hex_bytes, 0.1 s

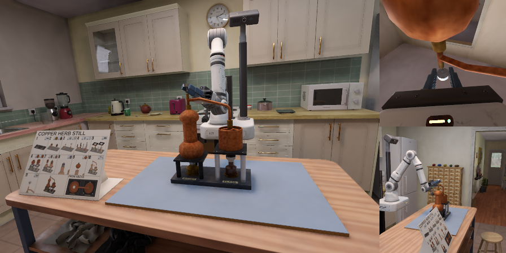R -8 4 790, -64 -46 -61, 69 0 -72, 30. Base. Camera 402, -1 20 98, 100 7 0

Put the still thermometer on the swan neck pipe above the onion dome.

80E7FB7FA800800800C8D800800800
